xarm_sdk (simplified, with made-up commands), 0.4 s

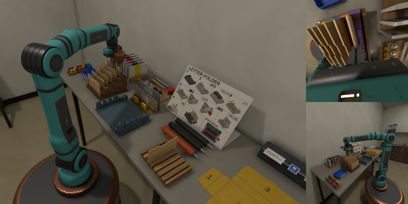R 534 252 168, 0 0 -100, 100 -8 0, 3. Camera -162 -809 802, 58 56 -59, 72 -69 6
arm.set_servo_cartesian([534.3, 252.4, 167.7, -179.8, 0.0, 85.4])
arm.set_gripper_position(22)

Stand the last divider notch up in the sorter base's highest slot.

arm.set_servo_cartesian([534.2, 252.1, 169.8, -179.8, 0.0, 85.4])
arm.set_gripper_position(138)
